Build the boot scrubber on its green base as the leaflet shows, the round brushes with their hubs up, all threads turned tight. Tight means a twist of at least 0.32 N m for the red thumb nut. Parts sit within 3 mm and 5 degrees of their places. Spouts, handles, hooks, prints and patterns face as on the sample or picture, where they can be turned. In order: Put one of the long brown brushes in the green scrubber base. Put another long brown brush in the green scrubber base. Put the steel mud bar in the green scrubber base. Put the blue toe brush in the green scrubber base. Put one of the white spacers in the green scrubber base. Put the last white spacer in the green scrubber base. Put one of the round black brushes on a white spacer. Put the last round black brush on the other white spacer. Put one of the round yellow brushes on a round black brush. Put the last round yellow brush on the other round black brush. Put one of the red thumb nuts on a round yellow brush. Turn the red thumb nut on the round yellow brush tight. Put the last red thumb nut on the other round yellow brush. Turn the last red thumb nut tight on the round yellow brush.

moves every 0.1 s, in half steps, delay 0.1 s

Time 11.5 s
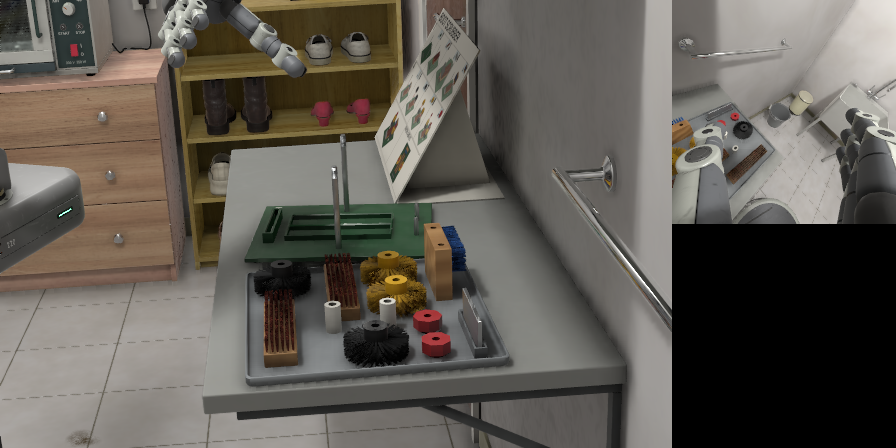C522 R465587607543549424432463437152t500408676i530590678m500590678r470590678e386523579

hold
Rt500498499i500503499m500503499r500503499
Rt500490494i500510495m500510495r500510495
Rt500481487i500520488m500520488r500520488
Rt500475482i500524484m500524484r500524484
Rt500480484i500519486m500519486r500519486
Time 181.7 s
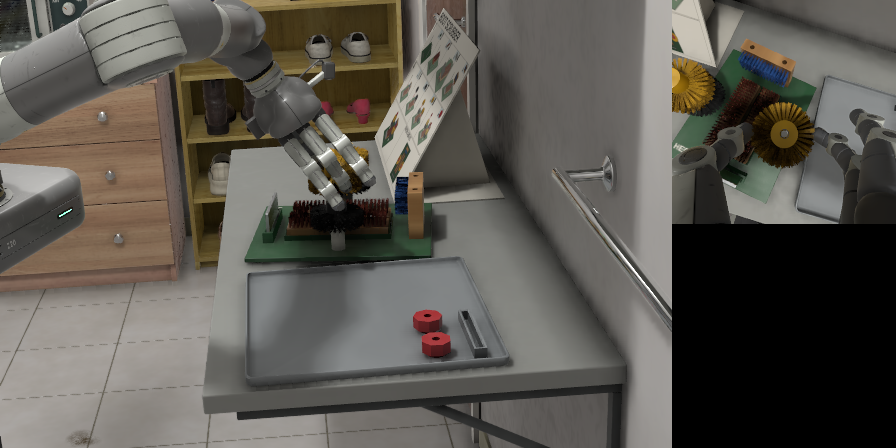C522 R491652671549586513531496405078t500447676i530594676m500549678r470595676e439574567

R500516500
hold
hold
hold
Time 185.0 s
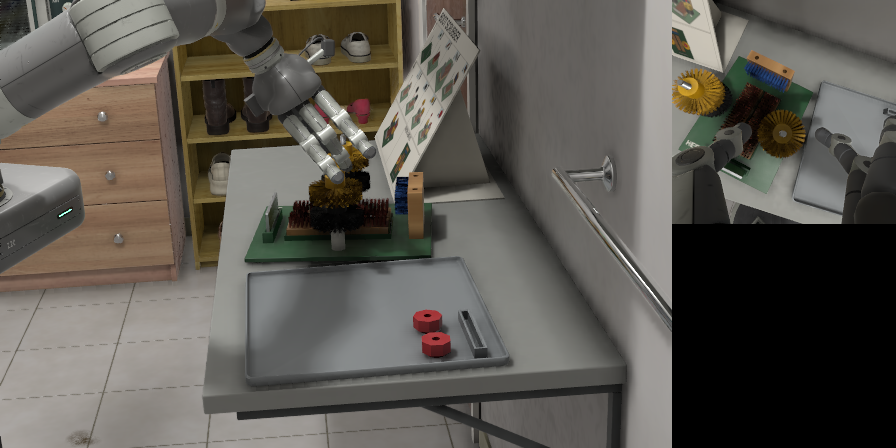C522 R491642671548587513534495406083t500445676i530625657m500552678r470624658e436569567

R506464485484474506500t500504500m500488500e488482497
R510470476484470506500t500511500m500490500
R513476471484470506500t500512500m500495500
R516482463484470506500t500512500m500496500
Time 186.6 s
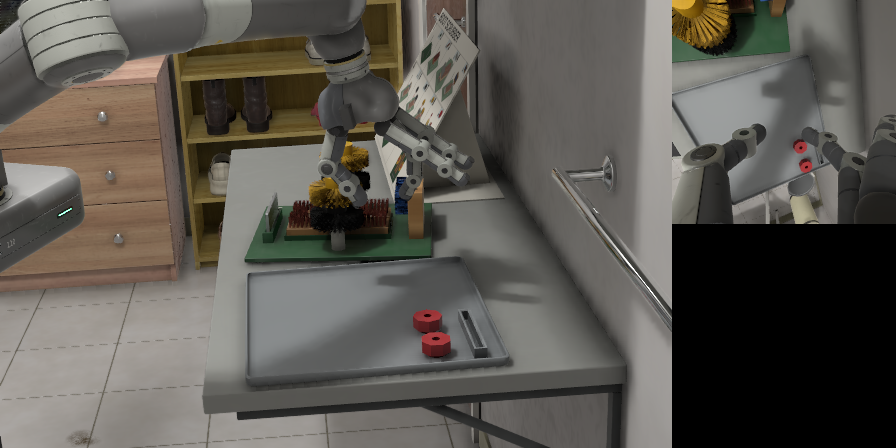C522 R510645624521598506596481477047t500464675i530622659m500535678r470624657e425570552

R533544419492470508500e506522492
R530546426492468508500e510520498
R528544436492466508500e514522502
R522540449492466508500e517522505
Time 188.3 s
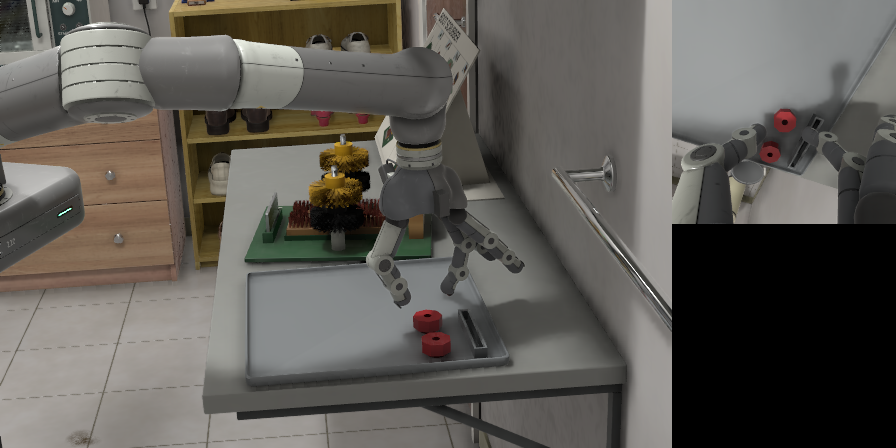C522 R522669595502600501591498541047t500464675i530622659m500535678r470624657e433582554

R499524502
R499528502
R500528500
R500526500e502522495
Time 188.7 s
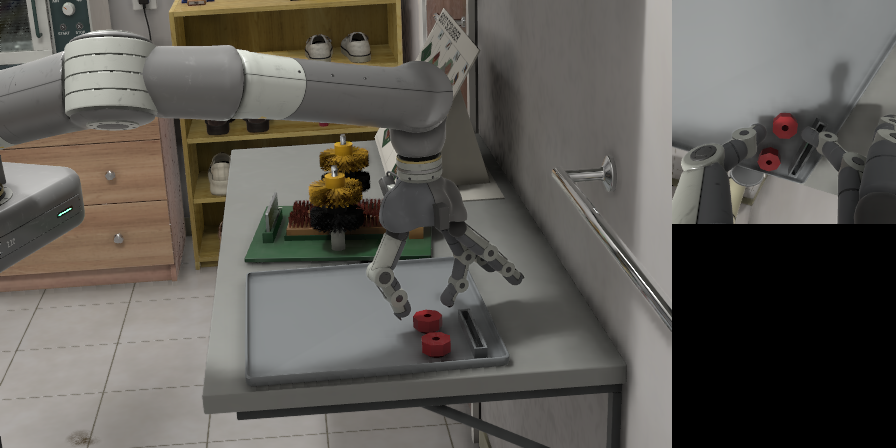C522 R522674595502600501591498541047t500464675i530622659m500535678r470624657e434584554

R500520500
R500512500
R500504500
hold
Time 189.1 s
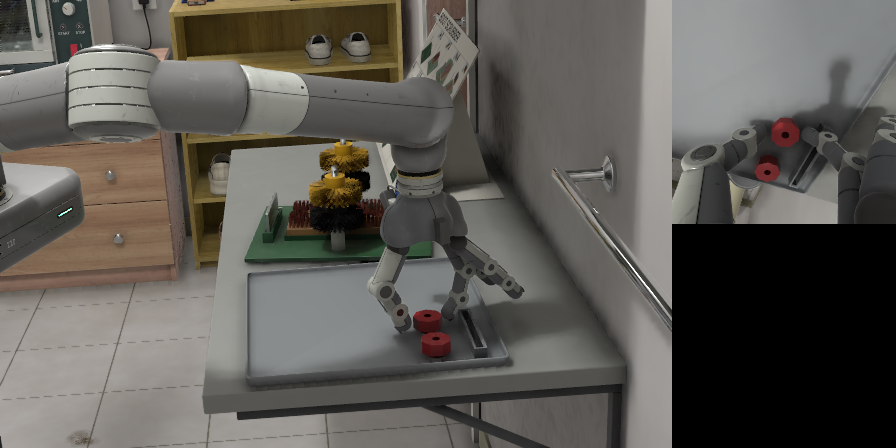C522 R522679595502600501591498541047t500464675i530622659m500535678r470624657e434587553

hold
Rt500507500i500503498m500492500
Rt500501500m500498500
Rt500505499i500499500m500491498r500497503
Rt500504500i500501499m500495500r500500499
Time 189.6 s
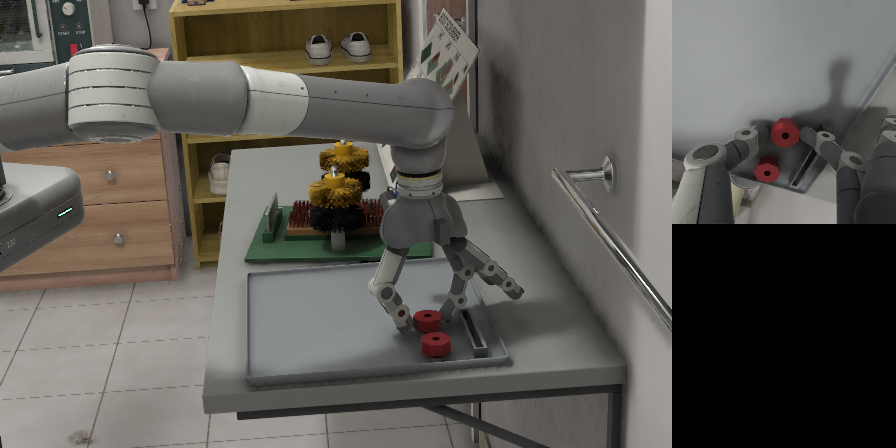C522 R522679595502600501591498541040t500467675i530624658m500531678r470624657e434587553

hold
Rt500499501m500502501r500501499
Rt500502499i500498502m500494498r500502498
Rt500508498i500493506m500486495r500499501
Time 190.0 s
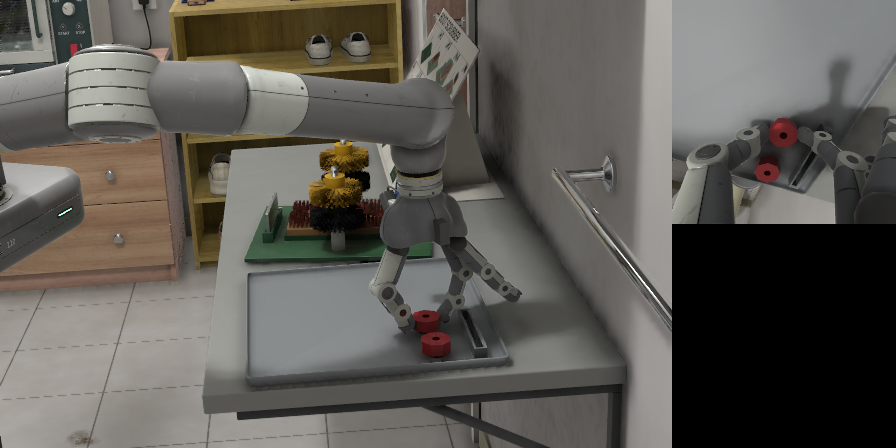C522 R522679595502600501591498541035t500469676i530625657m500528678r470621661e434587553

Rt500512496i500493506m500480493r500494504
Ri500492506m500483495r500492506
Rt500513496i500492506m500482494r500492506
Ri500492506r500492505
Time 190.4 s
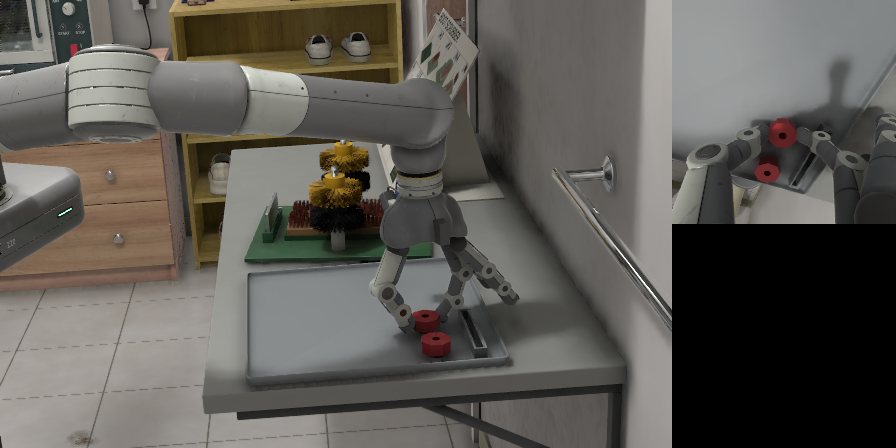C522 R522679595502600501591498541032t500470675i530617663m500525677r470615665e434587553

R500494500i500492505r500492505
R500486500i500492505r500493505
R499476502500492500500i500492505r500492505
R497468507500478500500i500492505r500495503
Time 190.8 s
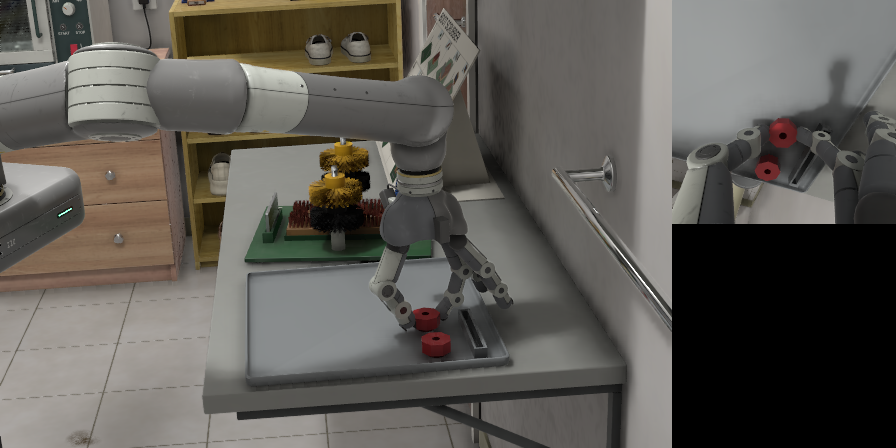C522 R522677595502600501591498541032t500470675i530607670m500525677r470607671e434587553

R493464516500470500500i500493504r500501499
R488460527500466500500r500501499
R484454541500464500500r500499500
R478452556499464502500e499476513
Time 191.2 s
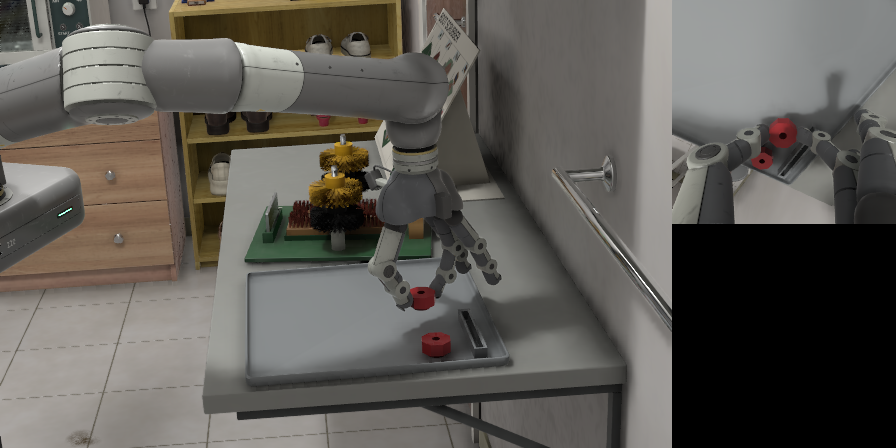C522 R521670599502600501581498559032t500470675i530599675m500525677r470603673e433581554

R475452568499466502500i500498501r500496502e501474518
R471452577500466500500e503468523
R468450582500468500500r500496502e504466526
R465452585500472500500e507470529
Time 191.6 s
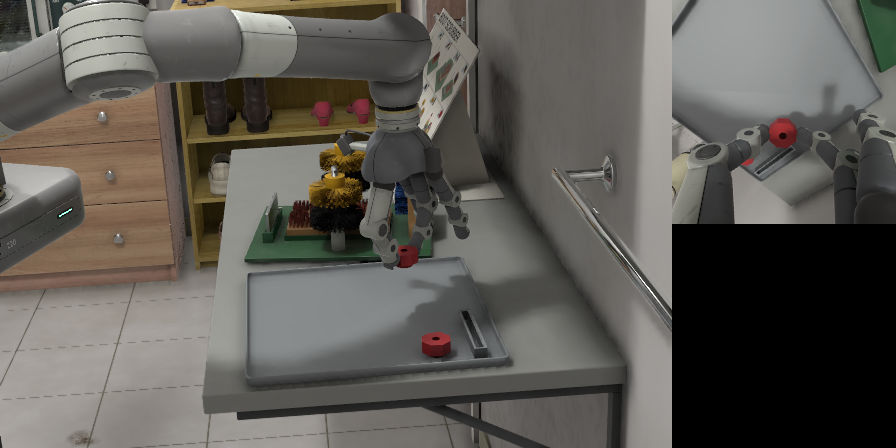C522 R515659613501600501562498579032t500470675i530598675m500525677r470599675e433574558

R467458586501472503500e508474532
R468460584501470503500e510478533
R468460582500470500500e509478534
R466460583500470500500e510478537
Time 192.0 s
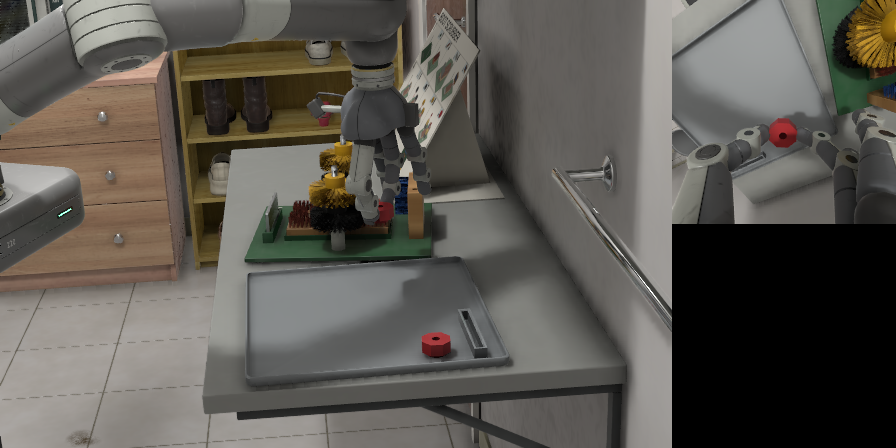C522 R508649632501600501542499591031t500470675i530597676m500525677r470597676e435568565

R464460587502470501500e513480541
R466462588502470501500e514480543
R468468584500470500500e515484546
R468474582500466500500e515490546
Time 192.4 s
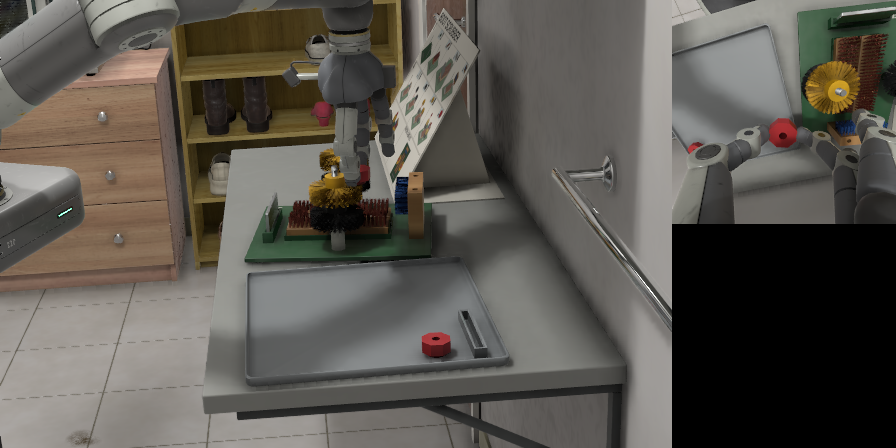C522 R500641651500600502520498598031t500470675i530597676m500525677r470597676e437563574

R471482570502466501500
R478490556502466501500
R484500541500466500500
R489512530500466500500
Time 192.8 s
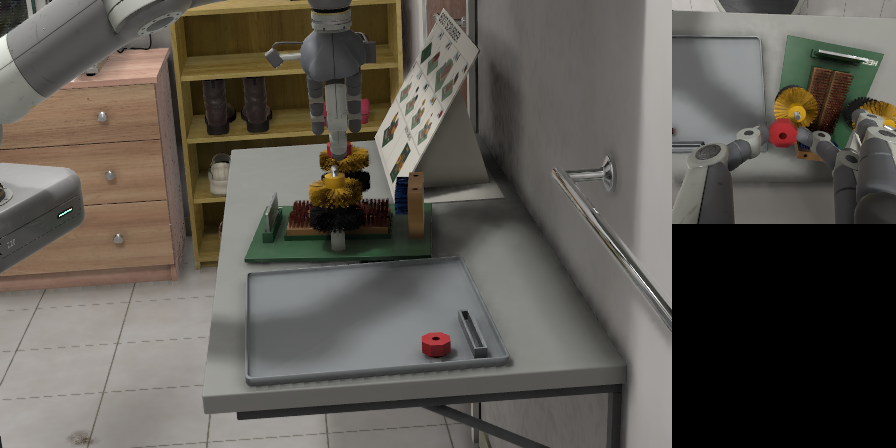C522 R494636667500600502493498600031t500470675i530597676m500525677r470597676e440561583

R494518519502470501500
R497518507502478501500
R497512501502488501500e506512496
Re504510495
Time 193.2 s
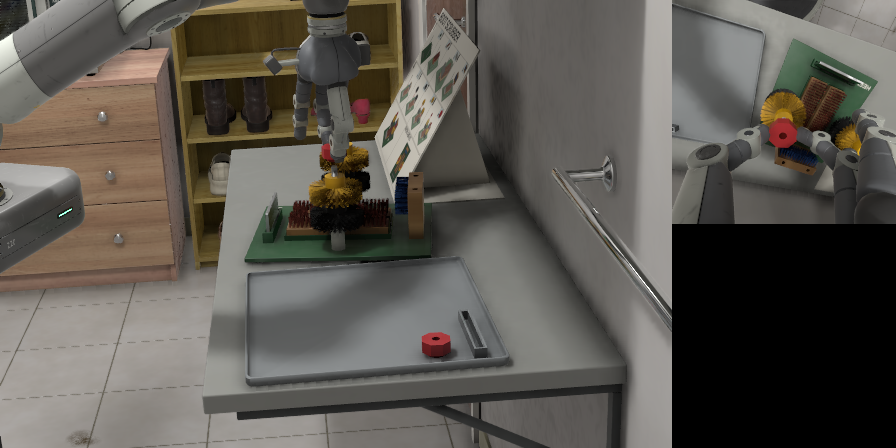C522 R492640671499600502471498596031t500470675i530597676m500525677r470597676e442563586

hold
R500500500
hold
R500502500498500499500
R498506499
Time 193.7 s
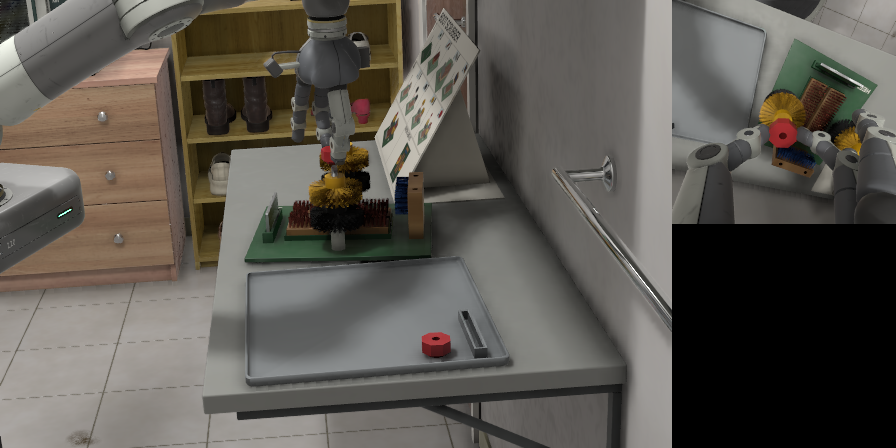C522 R492640672499600502470497595031t500470675i530597676m500525677r470597676e442564585

R497508501499500497500
R500510500
R500510500
R500510500
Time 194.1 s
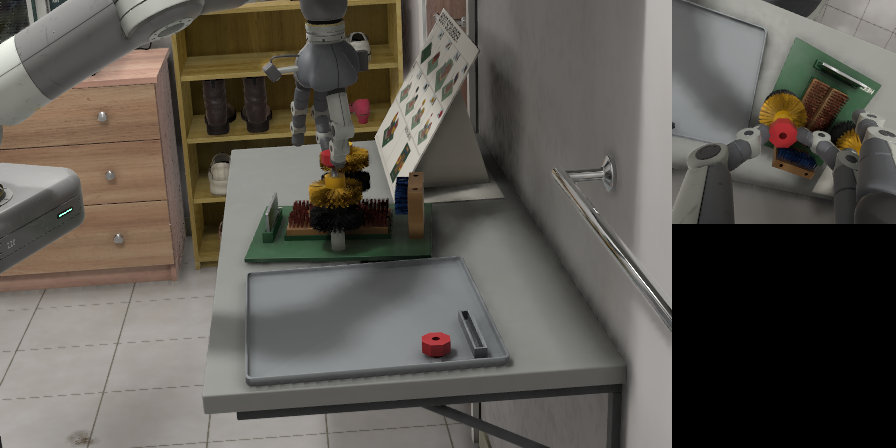C522 R492642672500600501470499595031t500470675i530597676m500525677r470597676e442564585

R500510500
R500510500
R500506500
R500502500
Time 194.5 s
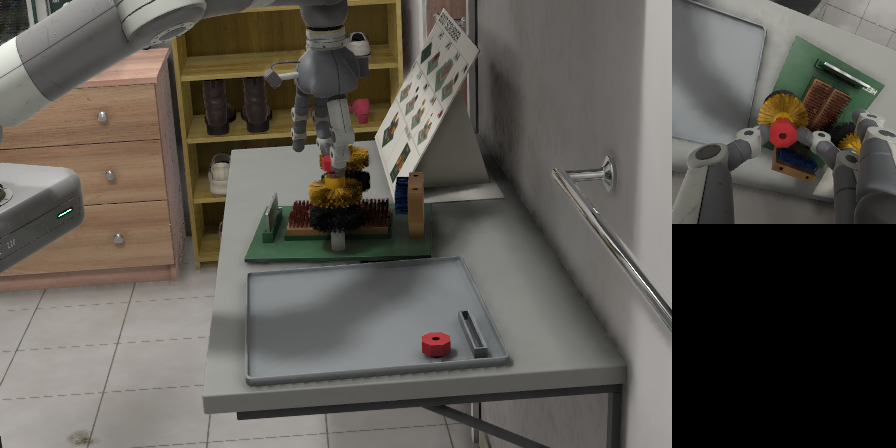C522 R492645672500600501470499595032t500470675i530597676m500525677r470597676e443565585

hold
hold
R501502498497514501500t500515496m500478493r500498500
R501502498497532501500t500516495m500477492e504502506
R501500498497560501500
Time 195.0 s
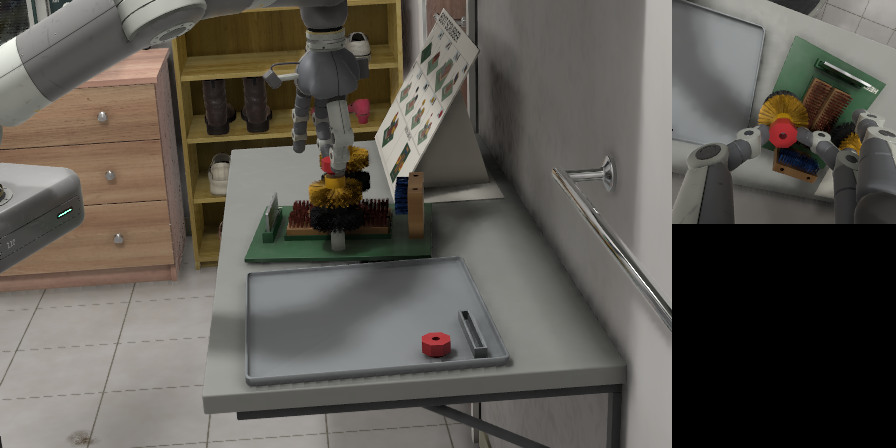C522 R492645672500600501474499597031t500470675i530597676m500525677r470596676e443565586

R502502496500586500500t500516495e502502501
R501502498500596500500m500476491
R499502497500594500500e503504499
R499502497500594500500
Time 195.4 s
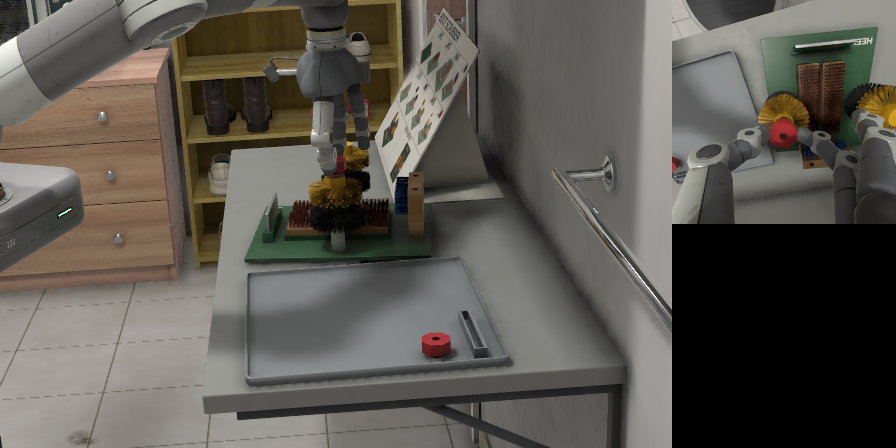C522 R492645672500600500531500595031t500471675i530597676m500525677r470595676e443565586

R499502497500594500500e501504498
R499502497499594502500
R499502497499594502500e503504499
R499502497500594500500
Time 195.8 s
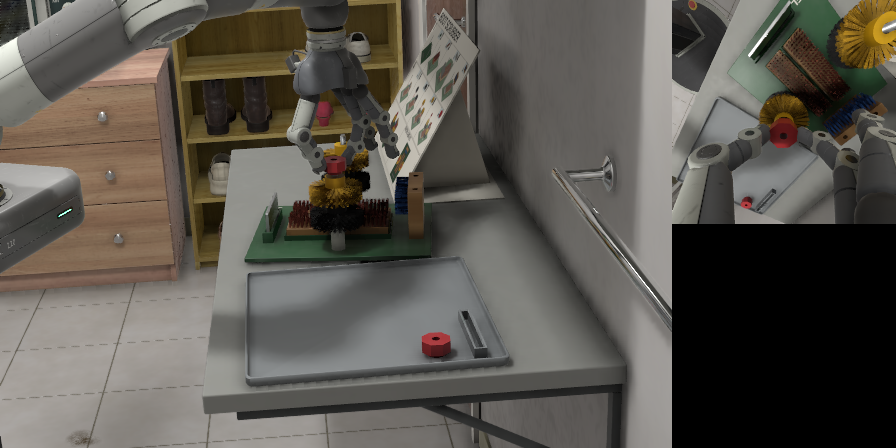C522 R492645672500600500586500551031t500471675i530597676m500525677r470595676e443565586

R497502497500594500500e502504496
R497502497499594502500
R499502497501592503500e501506498
R497502497502592501500
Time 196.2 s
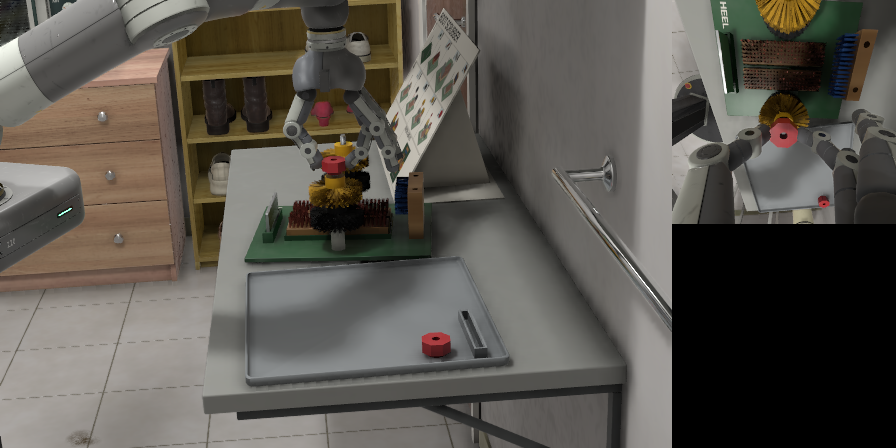C522 R492645672500600500598500482031t500471675i530597676m500525677r470595676e443566586

R497502497500594500500e502506496
R496502498499594502500
R496502498501592503500e503506497
R496502498500592500500
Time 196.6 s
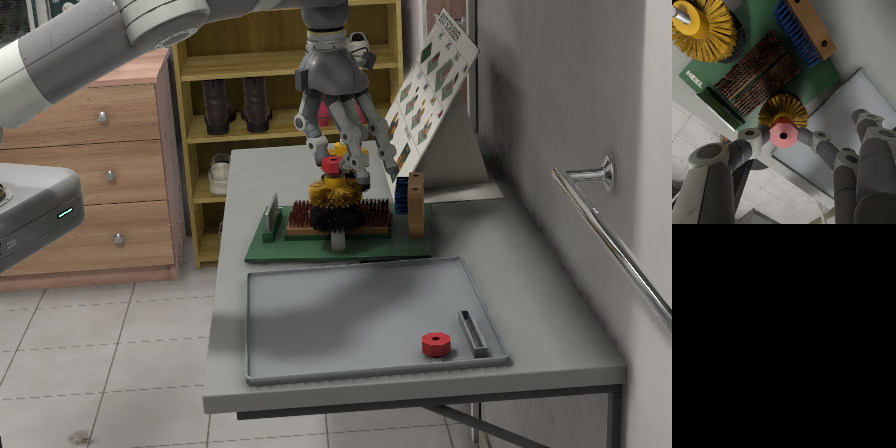C522 R492645671500600500562500422031t500471675i530597676m500525677r470595676e444566585

R496502498500594500500e502504496
R496502500500594500500
R498502499502594501500e502508496
R497502501502590501500
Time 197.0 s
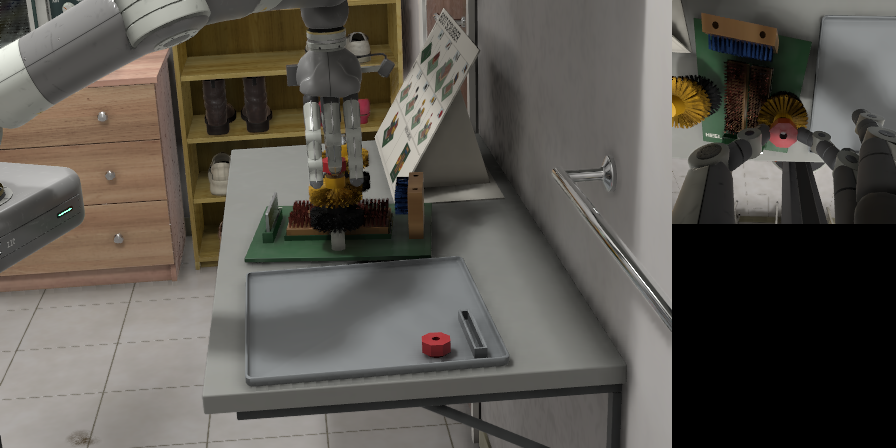C522 R492645671501600500495500400031t500471675i530597676m500525677r470595676e444567585

R497502501500574500500e503506499
R497502501500552500500
R497502501502528501500
hold
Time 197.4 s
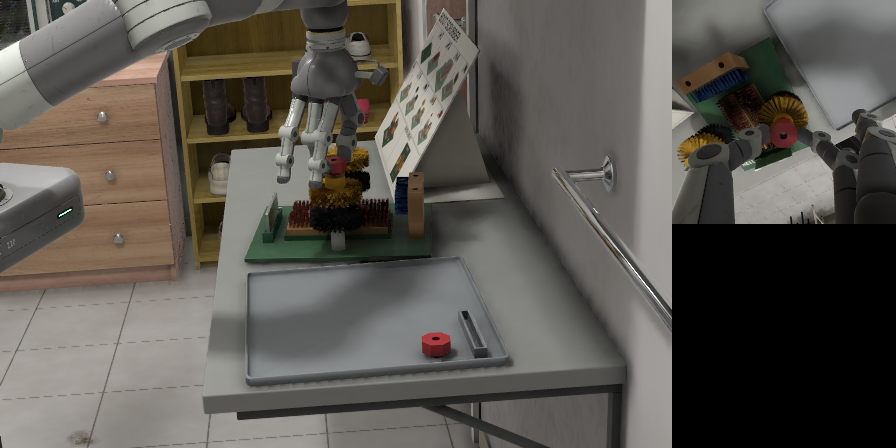C522 R492645671501600500443500418031t500471675i530597676m500525677r470595676e444568585

R499500502500500500500
hold
Rt500511497m500483495
Rt500503499m500495499
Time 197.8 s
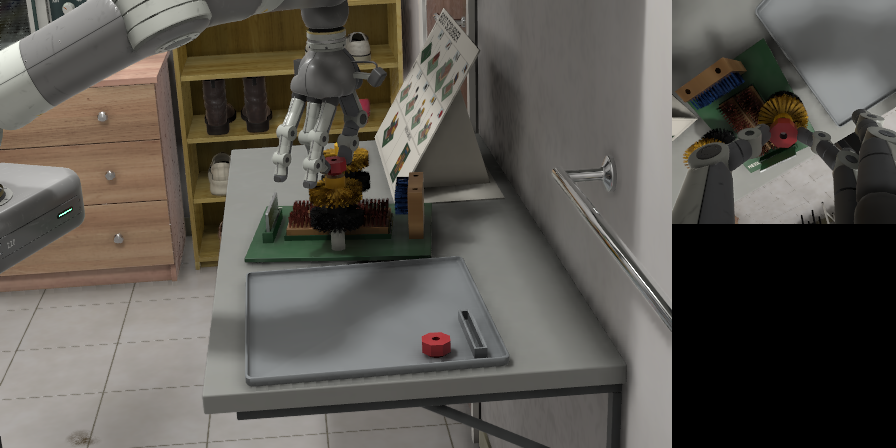C522 R492645671500600500439500421031t500471675i530597676m500525677r470595676e444568585

R497502501500494500500t500499500m500501500
R499502502500482500500t500498500m500502500
R498502504500466500500t500497500m500503500
R499500502500438500500t500496500i500502499m500505500r500502499e502502501
R500500500500414500500t500495500i500514492m500505500r500514493
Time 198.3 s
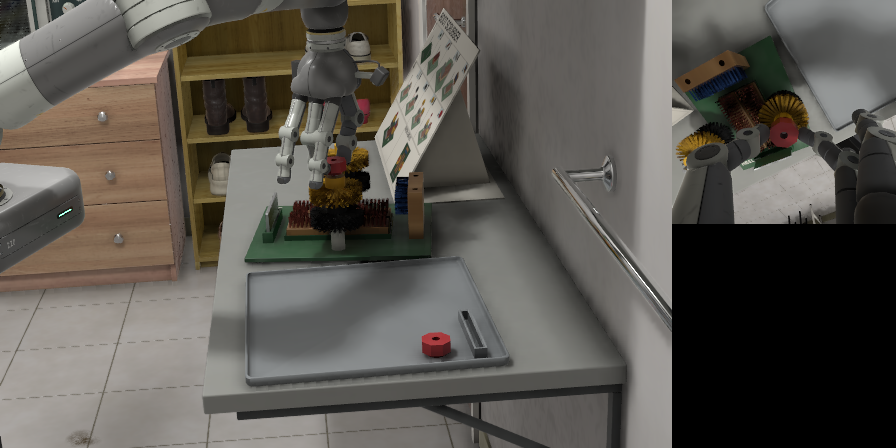C522 R492645672500600500451500413037t500469675i530597676m500529678r470595676e444567585

R500500500500408500500i500520487m500505500r500517491e500498500
R500498500500406500500i500520487m500503500r500520488
R500498500500406500500i500514490m500501500r500517488e499498502
R500500500499406502500t500500501i500509493r500512491
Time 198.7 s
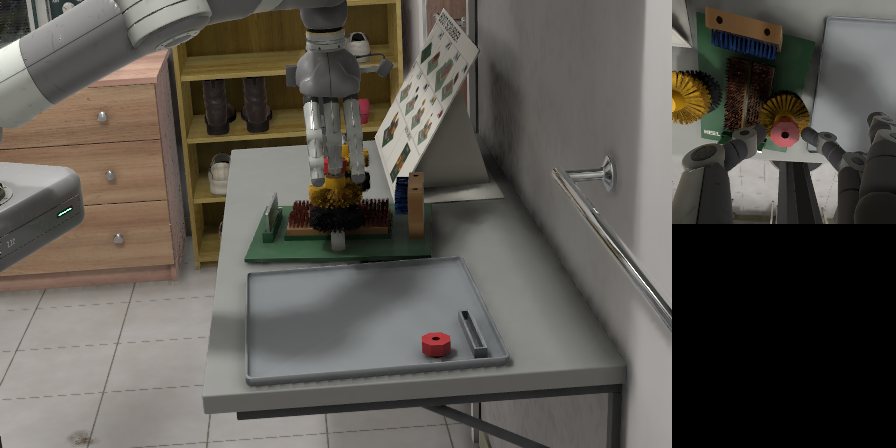C522 R492645672500600500517500402047t500464675i530615665m500534678r470612667e444567586

R500500500499406502500r500507494e499500502
R500500500500406500500i500502498
R499500497500406500500e499498497
R498498499500406500500r500503497
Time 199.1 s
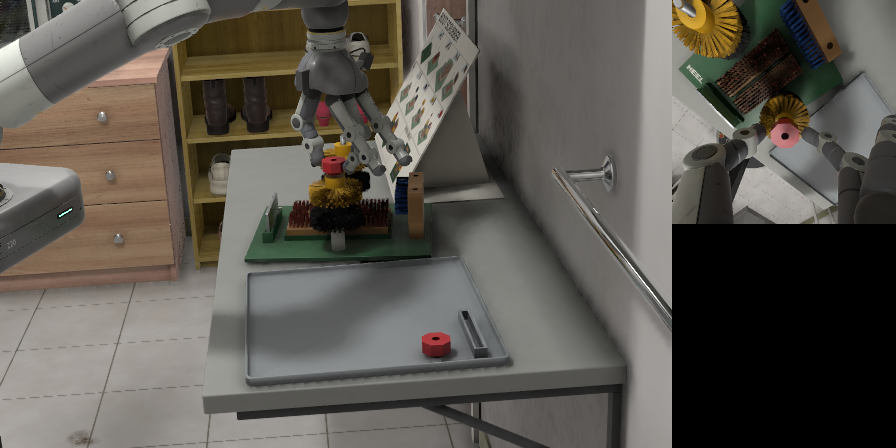C522 R492645672500600500579500438047t500464676i530623658m500534678r470622659e444566586

R500500500500406500500i500503497e500500500
R500500500500406500500
R500500500500408500500e500500500
R500500500500406500500r500504496
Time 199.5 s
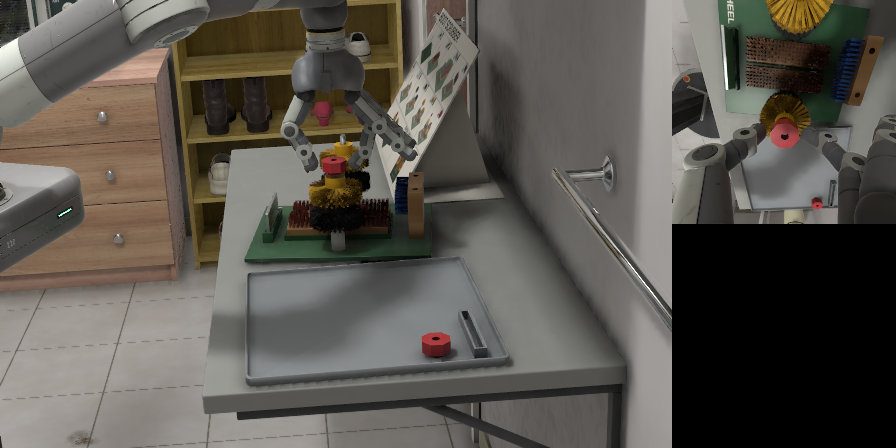C522 R492645672500600500600500506047t500464676i530622659m500534678r470622660e443566586

R500500500500406500500e500500500
R500500500500406500500
R501500498499406502500e499500502
R500498500499406502500
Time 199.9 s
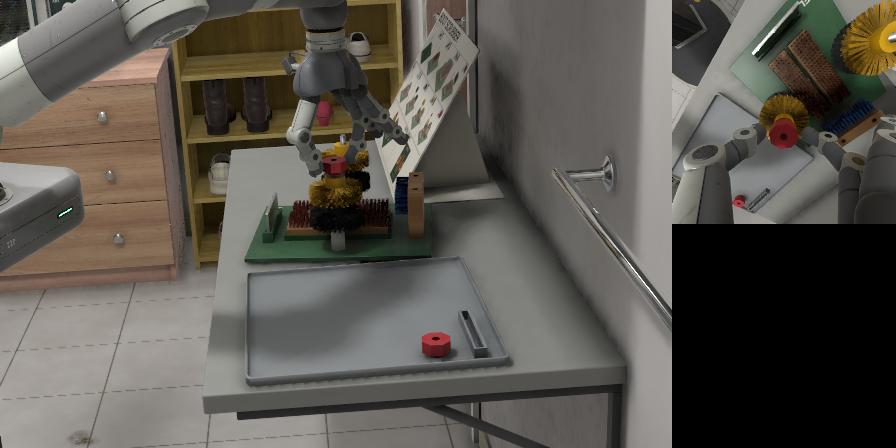C522 R492645672500600500570500571047t500464676i530622659m500534678r470622660e443566586

R500500500500406500500e500498500
R500500500501408498500
R501500498500408500500e500500500
R500500500498406499500r500505496
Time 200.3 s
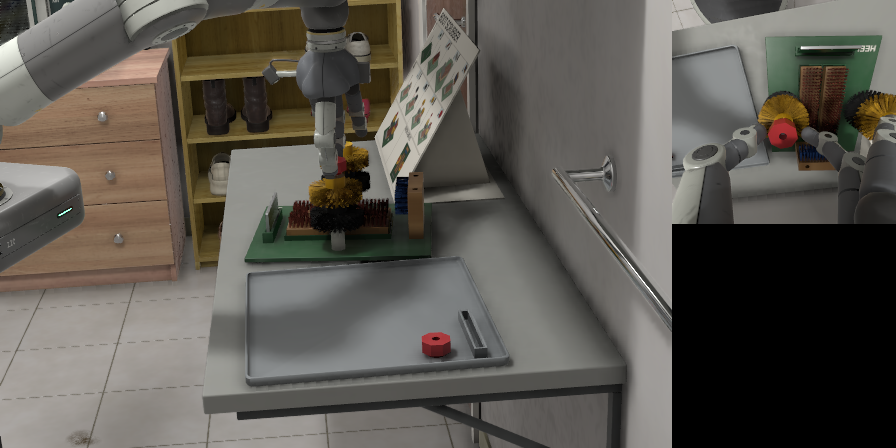C522 R492645672500600500505500600047t500464676i530622659m500534678r470622660e443565586

R500500500500406500500e500500500
R498498499500406500500r500503497
R501500498500406500500e500500500
R500500500500406500500r500499501
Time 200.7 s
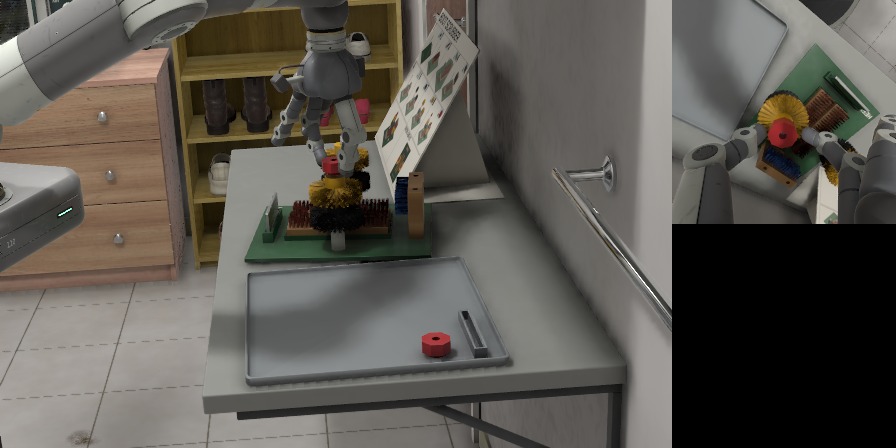C522 R492645672500600500438500578047t500464676i530622659m500534678r470625656e443565586

R499500502500406500500e500502500
R500498500500406500500
R500500500500418500500e500500500
R500500500500434500500
